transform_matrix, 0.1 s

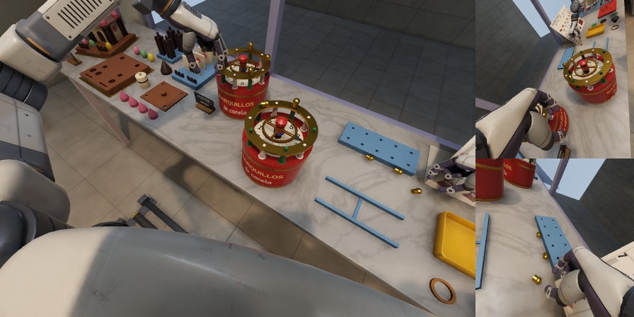R 497 -483 59, -9 15 -98, 89 47 0, 15, tips 15 26 124, 15 68 125, 7 44 74, -10 40 66, -22 39 59. L 547 217 271, 0 0 -100, -42 91 0, 37, tips 15 -21 124, 24 -73 126, 6 -73 125, -10 -40 66, -21 -39 59. Camera 118 17 551, 53 14 -84, 26 -97 0
right matrix: -0.457 0.885 -0.086 0.497 0.872 0.465 0.153 -0.483 0.175 -0.005 -0.984 0.059; gripper: 0.015; thumb: 0.015 0.026 0.124; index: 0.015 0.068 0.125; middle: 0.007 0.044 0.074; ring: -0.010 0.040 0.066; little: -0.022 0.039 0.059
left matrix: -0.906 -0.424 -0.001 0.547 -0.424 0.906 -0.001 0.217 0.001 -0.001 -1.000 0.271; gripper: 0.037; thumb: 0.015 -0.021 0.124; index: 0.024 -0.073 0.126; middle: 0.006 -0.073 0.125; ring: -0.010 -0.040 0.066; little: -0.021 -0.039 0.059

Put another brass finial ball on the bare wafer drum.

right matrix: -0.457 0.885 -0.082 0.496 0.872 0.465 0.152 -0.480 0.173 -0.002 -0.985 0.054; middle: 0.007 0.043 0.074; little: -0.021 0.039 0.059
left matrix: -0.906 -0.424 -0.001 0.547 -0.424 0.906 -0.002 0.217 0.001 -0.002 -1.000 0.272; index: 0.024 -0.072 0.126
